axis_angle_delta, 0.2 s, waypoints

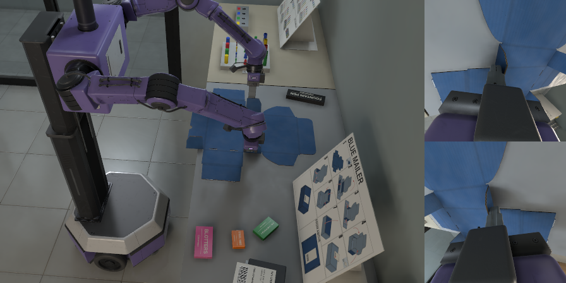R 630 -140 57, 1 36 -93, -2 -93 -36, 0. L 635 148 56, 0 -36 -93, -2 -93 36, 0. Base. Camera 552 -1223 1175, -4 70 -71, 100 7 2

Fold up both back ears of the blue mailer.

right position: -0.2 4.4 -0.4; rotation: -0.96 -0.28 -0.05 14.7; gripper: 0.0
left position: -0.4 -4.4 -0.3; rotation: 0.95 -0.31 0.02 14.5; gripper: 0.5
base: 0.0 0.0 0.0
